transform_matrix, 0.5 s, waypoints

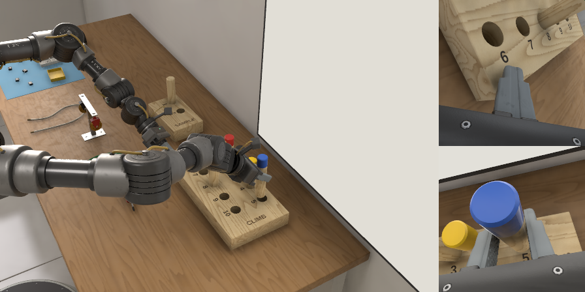R 752 -400 147, 75 -2 -66, -3 -100 0, 29. L 613 -123 67, 29 -80 -53, -61 -58 54, 0. Base. Camera 42 -1280 1182, 41 65 -64, 84 -54 0
right matrix: 0.657 -0.027 0.753 0.752 -0.015 -1.000 -0.023 -0.400 0.754 0.003 -0.657 0.147; gripper: 0.029
left matrix: 0.741 -0.606 0.288 0.613 -0.164 -0.580 -0.798 -0.123 0.651 0.544 -0.529 0.067; gripper: 0.000
base: 0.000 0.000 0.000

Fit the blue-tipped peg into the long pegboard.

right matrix: 0.659 -0.028 0.752 0.712 -0.019 -1.000 -0.020 -0.325 0.752 0.000 -0.659 0.160; gripper: 0.000
left matrix: 0.747 -0.601 0.282 0.613 -0.175 -0.588 -0.790 -0.123 0.641 0.541 -0.545 0.058
